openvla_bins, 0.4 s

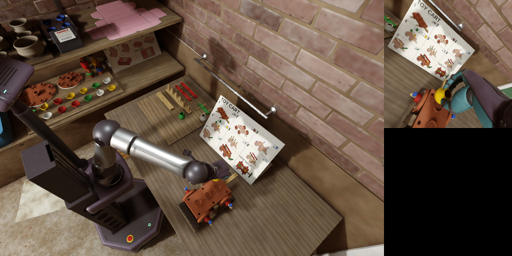R 110 207 892, 6 59 81, 82 -49 30, 21, tips 15 28 124, 23 64 125, 6 65 125, -10 43 56, -22 42 51. Base. Camera 1865, -1 -59 -81

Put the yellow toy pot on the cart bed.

133 151 135 128 126 126 17 128 128 128 128 128 128 128 127 128 128 128 128 128 128 128 128 128 128
